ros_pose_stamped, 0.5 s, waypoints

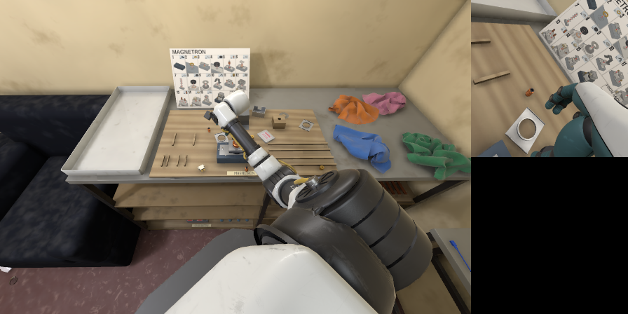R 539 -396 102, 1 0 -100, 98 -21 1, 64, tips 15 7 124, 23 87 125, 6 87 125, -10 40 66, -22 40 59. Base. Head -41 53. Camera 48 -53 677, 45 -39 -80, -65 -76 0
pose: {position: {x: 0.5387, y: -0.3957, z: 0.1021}, orientation: {x: 0.778, y: 0.628, z: 0.004, w: 0.001}}
gripper: {position: 0.0643}
thumb: {thumb_x: 0.0148, thumb_y: 0.0073, thumb_z: 0.1245}
index: {index_x: 0.0234, index_y: 0.0866, index_z: 0.1252}
middle: {middle_x: 0.0061, middle_y: 0.0867, middle_z: 0.1251}
ring: {ring_x: -0.0101, ring_y: 0.0400, ring_z: 0.0660}
little: {little_x: -0.0218, little_y: 0.0395, little_z: 0.0590}
base: {forward: 0.0000, left: 0.0000, turn_left: 0.000}
head: {pan: -0.710, tilt: 0.926}

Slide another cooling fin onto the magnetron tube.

pose: {position: {x: 0.5583, y: -0.3987, z: 0.0478}, orientation: {x: 0.834, y: 0.551, z: 0.002, w: 0.007}}
gripper: {position: 0.0642}
thumb: {thumb_x: 0.0148, thumb_y: 0.0071, thumb_z: 0.1245}
middle: {middle_x: 0.0061, middle_y: 0.0866, middle_z: 0.1251}
ring: {ring_x: -0.0101, ring_y: 0.0400, ring_z: 0.0663}
little: {little_x: -0.0213, little_y: 0.0396, little_z: 0.0587}
base: {forward: 0.0001, left: 0.0000, turn_left: 0.000}
head: {pan: -0.709, tilt: 0.926}
